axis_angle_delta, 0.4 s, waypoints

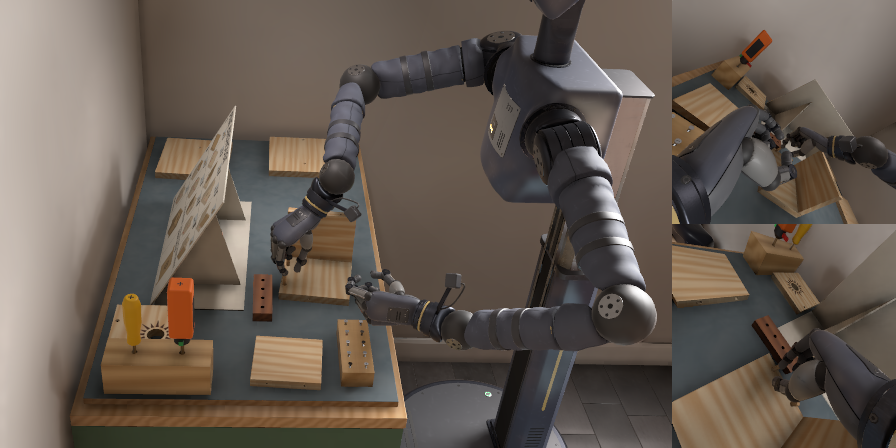R 546 91 70, 0 0 -100, 91 42 0, 5, tips 15 32 124, 16 61 125, 6 43 74, -10 40 66, -22 39 59. L 413 224 159, 34 -94 0, -94 -34 0, 10, tips 18 -29 107, 18 -65 108, 6 -43 74, -10 -40 66, -21 -40 59. Base. Camera 641 1447 1093, -11 -83 -55, -99 8 8

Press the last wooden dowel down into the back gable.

right position: -0.1 -0.1 -1.7; rotation: -0.51 0.86 0.00 0.5; gripper: 0.7; thumb: 0.0 0.1 0.0; index: -0.1 0.2 0.1; middle: 0.0 0.0 0.0; ring: 0.0 0.0 0.0; little: 0.0 0.0 0.0
left position: 0.1 0.0 0.0; gripper: 1.0; thumb: 0.0 0.0 0.0; index: 0.0 0.0 0.0; middle: 0.0 -0.1 -0.1; little: -0.1 0.0 -0.1
base: 0.0 0.0 0.0
